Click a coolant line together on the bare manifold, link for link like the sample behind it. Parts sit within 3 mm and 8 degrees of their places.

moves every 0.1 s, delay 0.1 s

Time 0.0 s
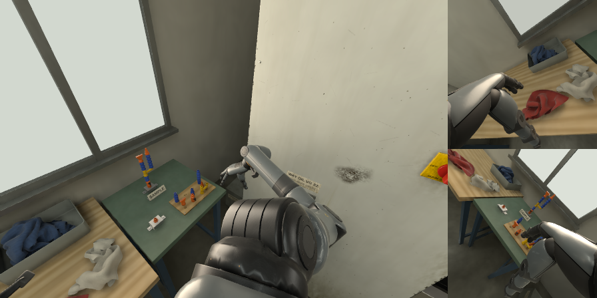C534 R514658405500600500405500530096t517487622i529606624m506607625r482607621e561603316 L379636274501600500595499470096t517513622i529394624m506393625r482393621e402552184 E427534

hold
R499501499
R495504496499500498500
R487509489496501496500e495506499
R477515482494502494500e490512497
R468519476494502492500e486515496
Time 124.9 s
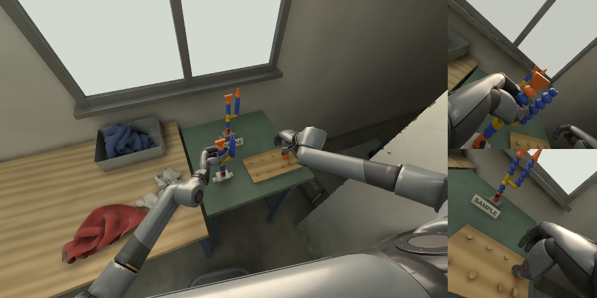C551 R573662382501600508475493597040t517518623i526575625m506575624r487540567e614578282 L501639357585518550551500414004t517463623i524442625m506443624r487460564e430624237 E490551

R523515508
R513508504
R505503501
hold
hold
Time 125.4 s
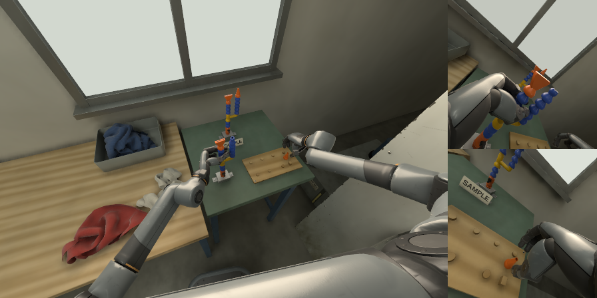C551 R580667384501600508475493597040t517518623i526575625m506575624r487540567e613578283 L501640357585518550551500414004t517463623i524442625m506443624r487460564e430624237 E490551

R500500500
hold
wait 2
R499506500500499500500t500505500i500495500m500495500
R499513499
R500517499
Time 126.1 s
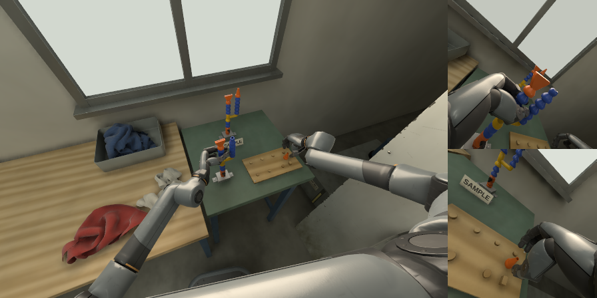C551 R580671384501600508474493596032t517522623i526571625m506571624r487540567e612580284 L501640357585518550551500414004t517463623i524442625m506443624r487460564e430624237 E490551

R500518500t500503500
R500517500t501514497i499493499m500494498r500500498
R500514500t500501500i500499500m500499500r500499500
R500508500t501509498i500495499m500495499r500500498
Rt499494501i500503500m500503501r500500501
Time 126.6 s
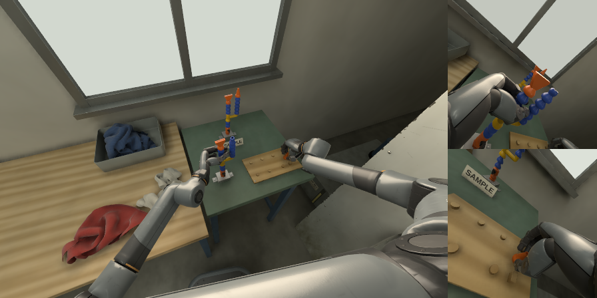C551 R580678384501600508474493596022t517529622i525567624m506567624r487540566e608586284 L501640357585518550551500414004t517463623i524442625m506443624r487460564e430624237 E490551

hold
Ri500504501
Rt500497501
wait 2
R499500499t500505500i499494500m500495500
R499500498499500500500i499489500m500490500
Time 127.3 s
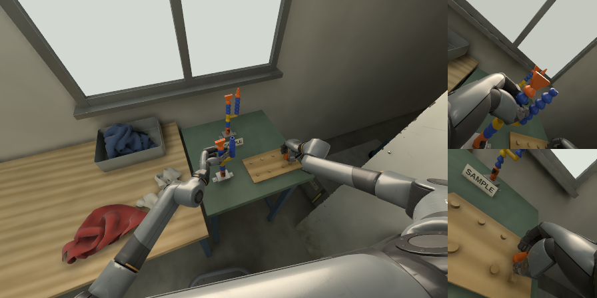C551 R580678384501600508474493596027t517525624i526569625m506569624r487540567e608586284 L501640357585518550551500414004t517463623i524442625m506443624r487460564e430624237 E490551

Rt500505500i499494500m500490500
Rt500504500i499494500m500495500
Rt500504500m500497500
R500500500t500504500m500499500
Rt500501500i500498499
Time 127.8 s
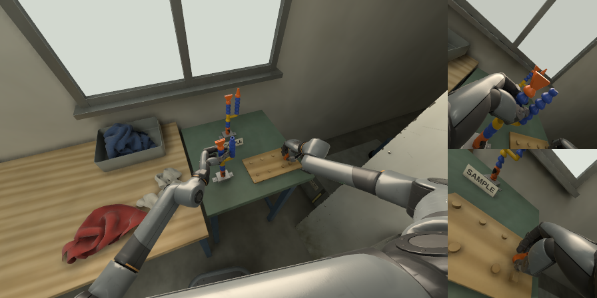C551 R580678384501600507474493596012t517531624i525560625m506560625r487540567e608585284 L501640357585518550551500414004t517463623i524442625m506443624r487460564e430624237 E490551

R500499500t501513496i499492497m500494497r500500499
R500491500t503524490i499487495m500488494r500500497
R498482499t503524490m500488494
R490472496t502519493i499491497m500489495r500500497
R479466492t501511496i500495498m500491496r500500497
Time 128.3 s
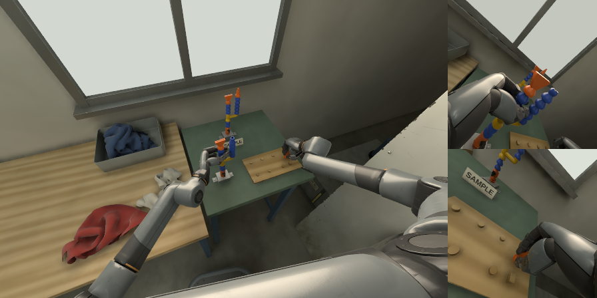C551 R578671383501600507474493596005t517535622i524555624m506560624r487540564e611581283 L501640357585518550551500414004t517463623i524442625m506443624r487460564e430624237 E490551

R469463490t500511497m500492497r500500497
R463465488r500500497
R460466487i500496499m500491497r500500497
R460465487t501511496m500493497e503488503
R461465487500500501500t501509497i500497499m500494497r500501497e501489506
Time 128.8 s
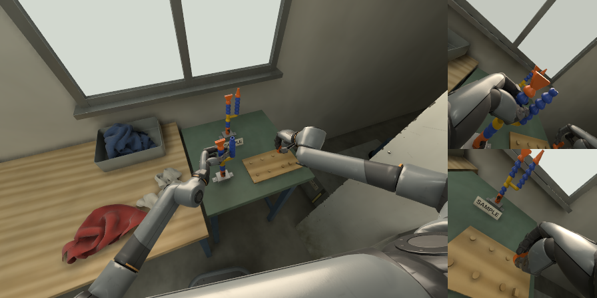C551 R561653377501600507475493596006t517534623i524555624m506559625r487540560e615575282 L501640357585518550551500414004t517463623i524442625m506443624r487460564e430624237 E490551

R461465488t500506498i500498500m500495498
R460466487t500505499i500499500
R460465487r500501499
R460465487r500502499
R460465488t500504499i500500499m500496499r500501500
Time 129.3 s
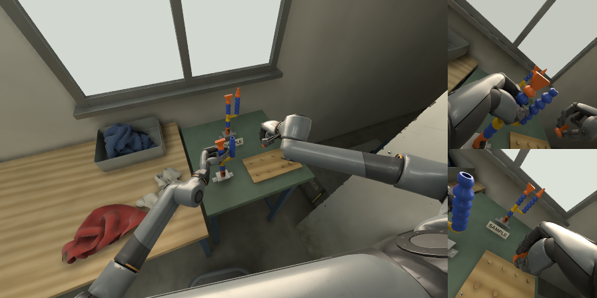C551 R539634370501600508475493596007t517533623i524555624m506559625r487542557e613572286 L501639357585518550551500414004t517463623i524442625m506443624r487460564e430624237 E490551

R461466488t500502499i500501500m500497499r500500501
R461466487t500501499r500499502e485501520
R461466487t500502499r500499503e482499523
R462467488t500506499i500498500m500495498e480500524 Lt501499500
R467473489t500510498i500496499m500494497r500501500
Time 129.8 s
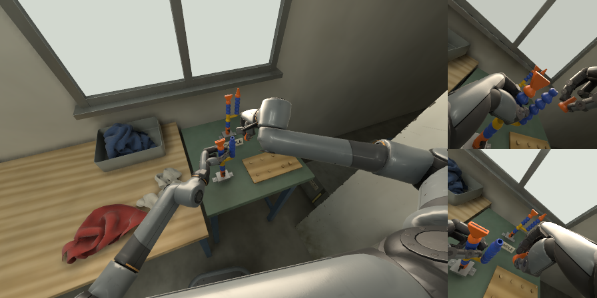C551 R517615363500600508475493596009t517532623i524557624m506559625r487542559e604573297 L501640357585518550551500414004t517463623i524442625m506443624r487460564e430624237 E490551

R474481491t501512497m500493497r500501498
R485494495t500507498i500498499m500495498 Lt500499500
R494505498t500503499i500500499m500497499
Rt499502499i500501500
R500502500t500501499r500499502
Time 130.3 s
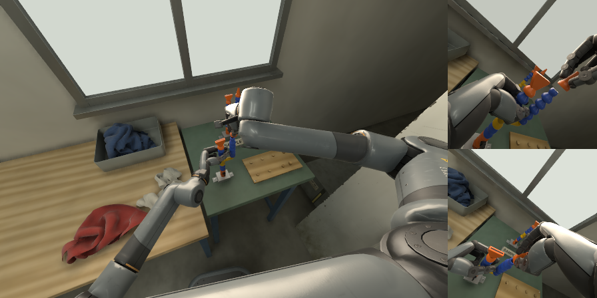C551 R508610360500600507475493596008t517533623i524556624m506559625r486542557e599575302 L501639357585518550551500414004t517463624i524442625m506443624r487460564e430624237 E490551

Rt500503499m500497498
Rt500505499i500498500m500496498
Rt500508498i500497499m500495498r500501500
Rt500510498i500496499m500494498r500501498
Rt500509498
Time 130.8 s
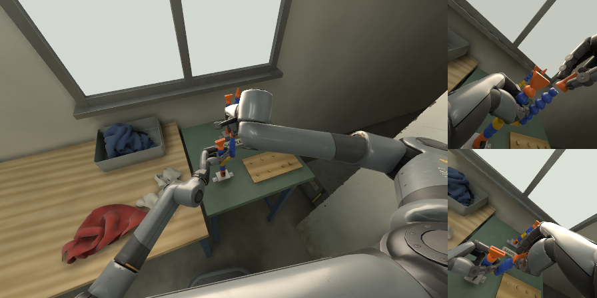C551 R508610360500600507475493596008t517533623i524556624m506559624r487542559e599575302 L501639357585518550551500414003t517463624i524442625m506443624r487460564e430624237 E490551

Rt500507498
Rt500505499i500498500m500495498r500500499
Rt500503499i500499500m500496498
R500501500t500502500i500501500m500497499r500499501
R498505500502501499500t500503499r500499503
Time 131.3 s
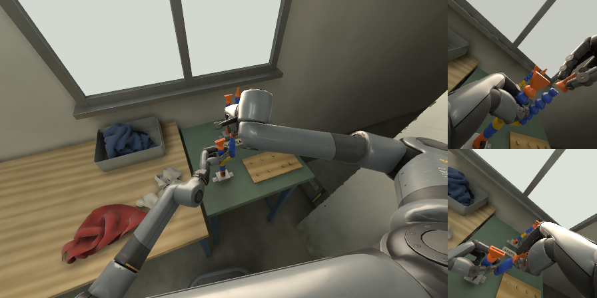C551 R508610360500600507475493596008t517532624i524555624m506559625r487542557e599575302 L501639357585518550551500414003t517463624i524442625m506443624r487460564e430624237 E490551

R496508499504500498500t500503499
R497510499503500498500t500502499m500498499r500499503
R499510499r500499503
R501510500 L498500499
R502513500498500500500t500505499i500498500m500497499r500500501
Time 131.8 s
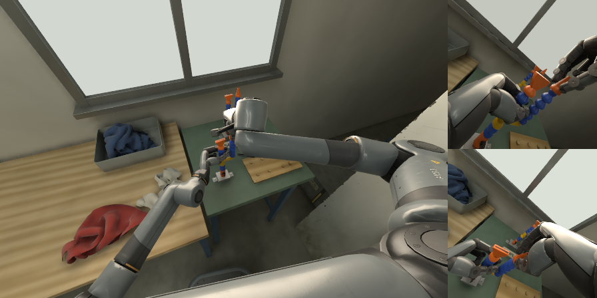C551 R507614360503599512475489596009t517531623i524556624m506559624r487541562e598578302 L501639357585518550551500414004t517463624i524442625m506443624r487460564e430624237 E490551

R502515499497500499500t501510498i500496499m500495499r500501498 L497500499
R501517499497500499500t501515496i500494498m500493498 L496500500
R501516500t501516496i500494498r500500497
Rt501514496r500501497
Rt501512496i500496498m500494498
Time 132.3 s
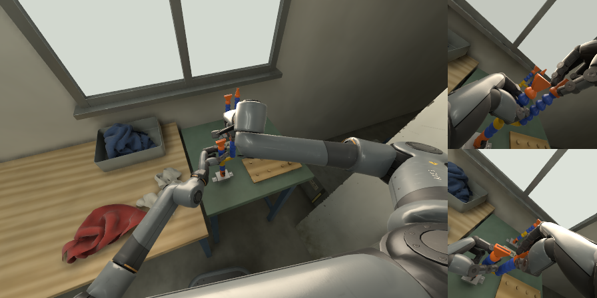C550 R507615361503599511475490596007t517533623i524555624m506559624r487541559e598578302 L500639357585518550551500414005t517464624i525441625m506443624r487460564e429624237 E490551

Rt501510497i500497498r500501498
R499514500t501508498i500498499m500495499
R499510500498500500500t501510498i500497499m500494499 L498501502
R499505500499500500500t502516495i500494498m500491498 L500501502
R499500500500500500500t502517494i499493497m500491497 L501501502
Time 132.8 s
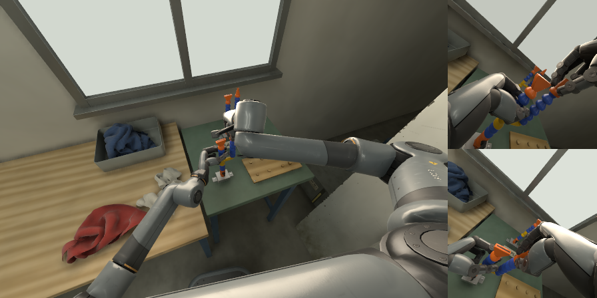C550 R507615361503599511475491596007t517534623i524555624m506560624r487542557e598578302 L501639357585518550551500414005t517464624i525441625m506443624r487460564e430624237 E490551

R499497500501500501500t501515495i499494498 L501501502
R499497500t501512496i500496498m500492497
Rt501508498i500498500m500493498r500501499
R500498500t500505499i500499500m500495499
Rm500495498e501495501
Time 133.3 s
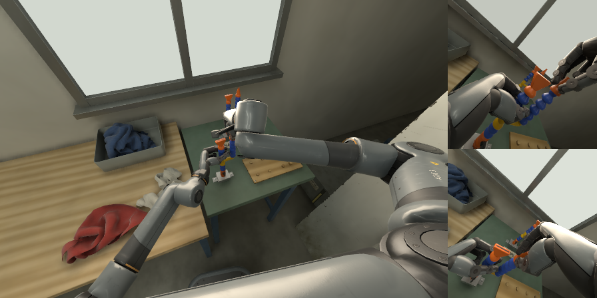C551 R507614360503599511475490596007t517533623i524555624m506559625r486543556e598578301 L501639357585518550551500414004t517463624i524442625m506443624r487460564e430624237 E490551

Rt500504499i500500499m500496498r500499501
Rt500503499i500501500r500499503
hold
Rr500499503
hold
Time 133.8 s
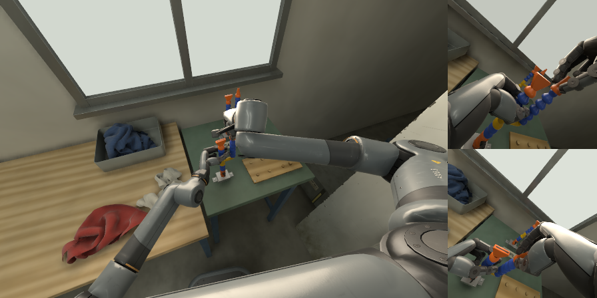C551 R507614360503599512475489596008t517532623i524556624m506559625r487542560e598577302 L501639357585518550551500414004t517463624i524442625m506443624r487460564e430624237 E490551

Ri500499500
Rt500505499
L500500501
hold
Rt499504499
hold
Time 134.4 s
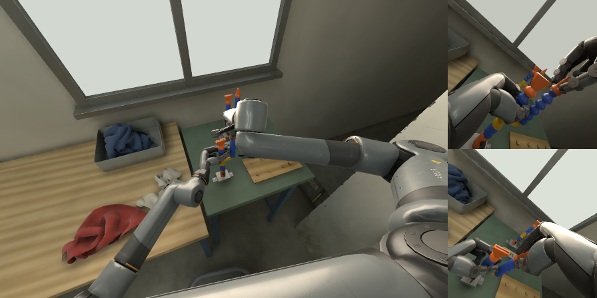C551 R507614360503599511475489596008t517533623i524555624m506559625r487541560e598577302 L501639358585518550551500414004t517463624i524442625m506443624r487460564e430624237 E490551

Rt499503499
R500498500
R500493500
R500490500500500501500
R501491500501500504500
R501494500502500504500
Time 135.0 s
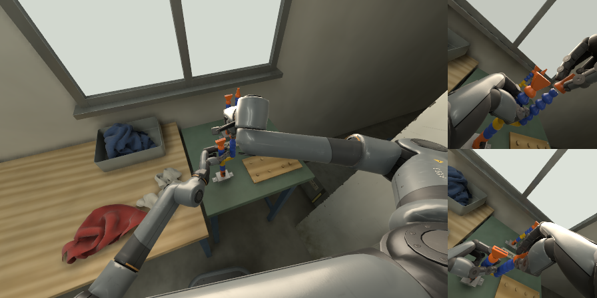C551 R507611360499599512475488596009t517532623i524555624m506559624r487541560e599576301 L501639358585518550551500414004t517463624i524442625m506443624r487460564e430624237 E490551

hold
hold
R500500500
hold
hold
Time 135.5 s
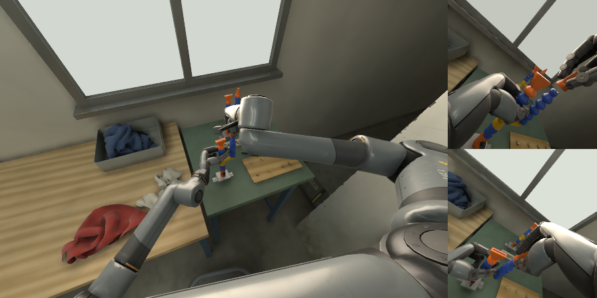C551 R507610360499599513475487596009t517532623i524555624m506559624r487541560e600576300 L501639358585518550551500414004t517463624i524442625m506443624r487460564e430624237 E490551

R500504501
R500509502
R500511501
R500510500
R501508500
R501509500t500505499 L499500499
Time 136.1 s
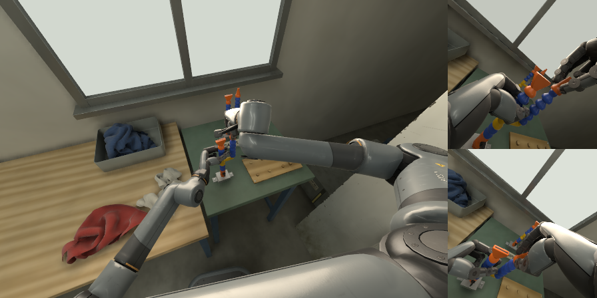C551 R507614361499599513475487596008t517532623i524555624m506559624r487541560e600578300 L501640358585518550551500414004t517463624i524442625m506443624r487460564e430624237 E490551

R501511500498500500500t500506499m500496499 L498500499
R501514500t501507498m500495498r500501499 L496500500
R501516500497501500500t501508498i500498499m500494498r500501498
R501518500t500506498m500496499 L496500500
R501518500t500507498
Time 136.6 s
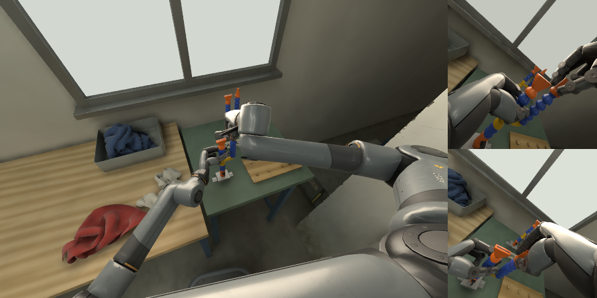C550 R507616362498599513476487596007t517533623i524555624m506559623r487542559e599579300 L501639358585518550551500414006t517464624i525441625m506443625r487460564e429624238 E490551

R501517499t500508498i500498499m500495499 L496501501
Rt501509498i500497499r500499501
R500514500t501510498m500494499 L496501501
R500513500t501511497i500497499m500493499r500499502
R500509500t501512497i500496499r500500501 L499501502
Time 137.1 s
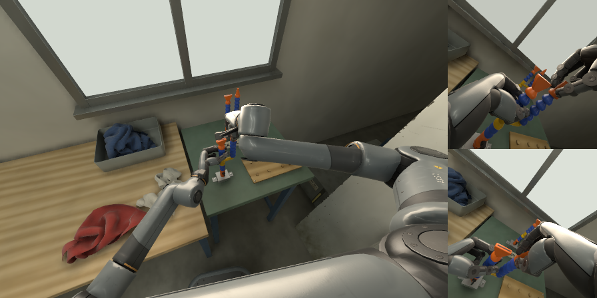C550 R507617361498599512476487596007t517533623i524554624m506560623r487541559e599579300 L500639358585517550551500414006t517464624i525441625m506443625r487460564e429624238 E490551

R499505500499500500500m500492498 L500501502
R498500500501500500500t501513496r500500499 L500501502
R498497500t501514495i500495498m500491497r500501499 L501501502
R499496500t501512496r500501498
R499497500t500506498i500499499m500494498r500501498
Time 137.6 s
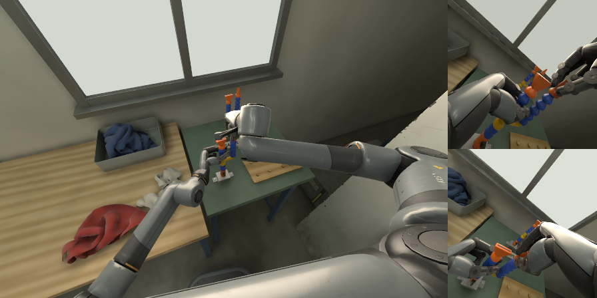C551 R507616361498599513476487596005t517535623i524553624m506560625r487542559e600579299 L501639358585518550551500414005t517464624i524442625m506443624r487460564e430624237 E490551

Rt500504499
R500498500i500501500m500495498
hold
Rm500494498
Rr500500501
hold
Rt500504499m500495498
R500498499i500501501r500499501
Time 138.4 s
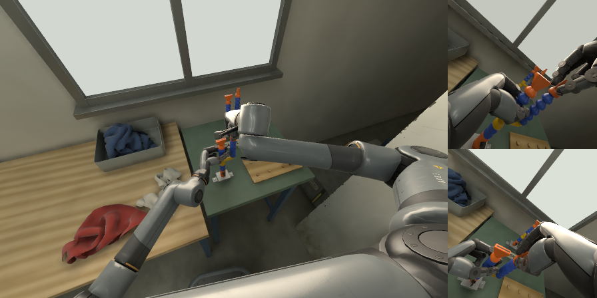C551 R507615361498599513476487596007t517533623i524554623m506560625r487543558e600579299 L501639358585518550551500414005t517464624i524442625m506443624r487460564e430624237 E490551

R500497499t499503500r500499502
R500497500t499502500m500496498
Rr500499502
Rt500501499m500497498r500499502
Rr500499502
Rm500498499r500500502
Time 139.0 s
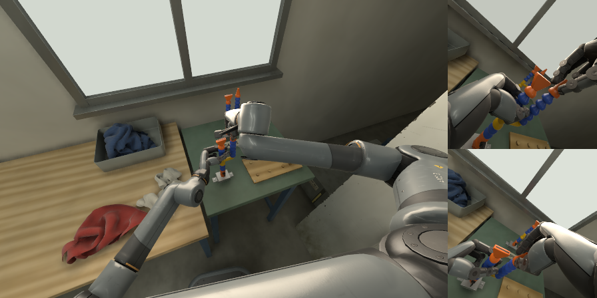C551 R507615361498599513476487596008t517532623i524555624m506559625r487541563e600578299 L501639358585518550551500414005t517464624i524442625m506443624r487460564e430624237 E490551

Rr500500502
Rt500502500
Rt500504500m500497499
Rt500504499i500499499r500500499 Lt500499500i500501500
Li500501500
R500500500t500502499i500499500 Lt500501500i500499500m500499500
Ri500500501 Lt500501500i500499500m500498500
Rt500503499m500496498 Lt500502500i500498500m500497500
R500500500t500503500 Lt500503500i500497500m500497500
Rt500502500m500497499 Lt500506500i501494500m500494500
Rr500500501 Lt500511499i501490499m500489500r500500501
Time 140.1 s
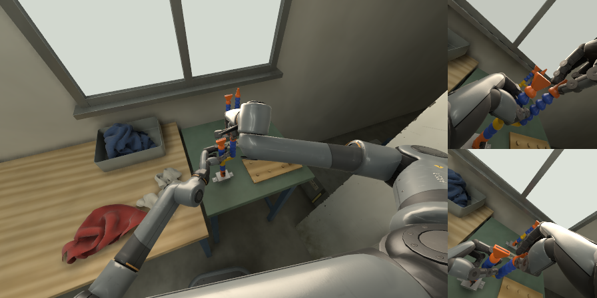C551 R507615361498599513476487596007t517533624i524555625m506559625r487541562e600578299 L501640358585518550551500414010t517466624i525439625m506440624r487460564e430624237 E490551

L499499499t500511499i501490499m500489500r500500502
L493499495t500508500
Rt500501500r500500501 L485500491
L476501486
R500500500i500501500m500498499r500500501 L468500482
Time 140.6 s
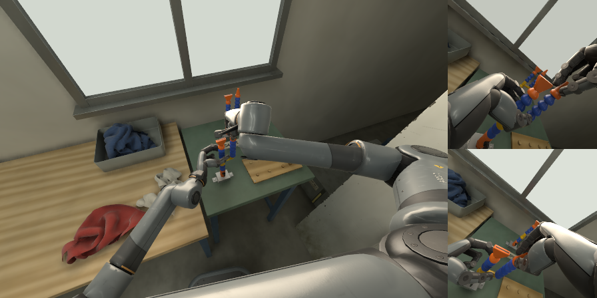C551 R507615361498599513476487596008t517532624i524555625m506559625r487541563e600578299 L497639355585518550551500414033t517478624i526429624m506429624r487460566e424623233 E490551

R501500500 L464500479
R503500501 L464500478
R504500501 L465500479
R504500501r500500501 L465500479
L465500480
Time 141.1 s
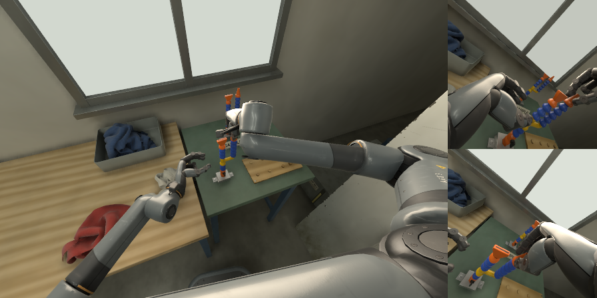C551 R509615361498599513476487596008t517532624i524556625m506559625r487541564e601578299 L477639344585518550551500414033t517478624i526428624m506429624r487460566e405614224 E490551

R501500500 L466500481499501499500
L473500484
L481500489500500500500e482482497
L491500495
hold
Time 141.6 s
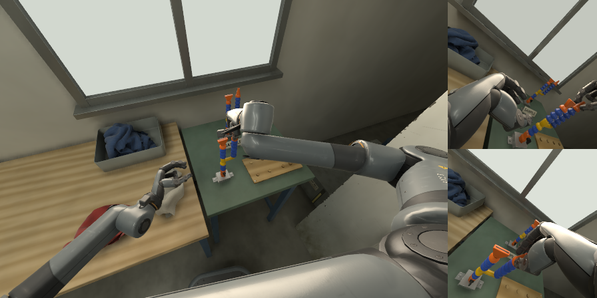C551 R509615362498599513476487596009t517532624i524556625m506559625r487541565e601578299 L463639335585518550551499414033t517478624i526428624m506429624r487460566e393603220 E490551

hold
hold
hold
R501500500
Rt500501500m500499500
R501500501t500499500m500501500
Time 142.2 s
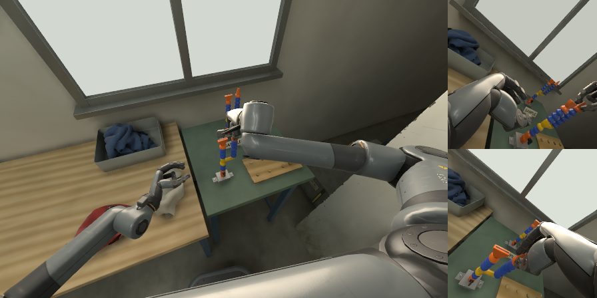C551 R509615362498599513476487596009t517532624i524556625m506559625r487541565e601578299 L463639335585518550551499414033t517478624i526428624m506429624r487460566e392603221 E490551

Rt500498500i500502500m500502500
Rt500497500i500503500m500502500
Rt500497500i500504500m500503500
Rt500495500i501507500m500506500
R500499500t500491500i501513500m500510500r500500501
